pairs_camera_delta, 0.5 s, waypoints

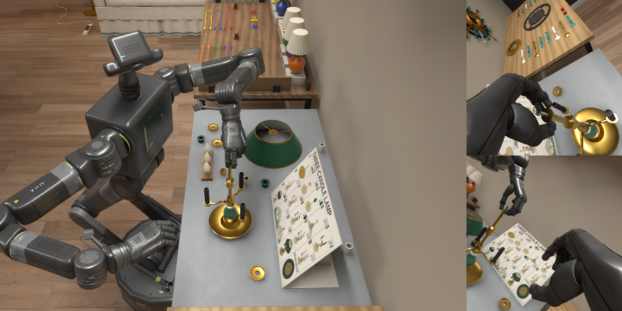R -172 225 1011, 52 28 81, 60 -79 -11, 28, tips 15 17 124, 15 76 126, 7 44 74, -10 41 66, -21 39 59. L -12 16 1232, 0 72 70, -16 -69 71, 21, tips 15 -29 124, 24 -65 125, 6 -66 125, -10 -43 56, -22 -42 51. Base. Camera 1197, 0 -73 -69

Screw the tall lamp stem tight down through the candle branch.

R: position x=+0 y=+0 z=+0 rotation rx=-0.1 ry=+0.0 rz=+0.0 grip=-1 thumb thumb_x=+0 thumb_y=+0 thumb_z=+0 index index_x=+0 index_y=+0 index_z=+0 middle middle_x=+0 middle_y=+0 middle_z=-1 ring ring_x=+0 ring_y=+0 ring_z=+0 little little_x=+0 little_y=+0 little_z=+0 | L: position x=-1 y=+2 z=-1 rotation rx=-0.5 ry=-42.0 rz=-40.4 grip=-1 thumb thumb_x=+0 thumb_y=+0 thumb_z=+0 index index_x=+0 index_y=+1 index_z=+0 middle middle_x=+0 middle_y=+1 middle_z=+0 ring ring_x=+0 ring_y=+0 ring_z=+0 little little_x=+1 little_y=+0 little_z=+0 | base forward=+0 left=+0 turn_left=+0.0
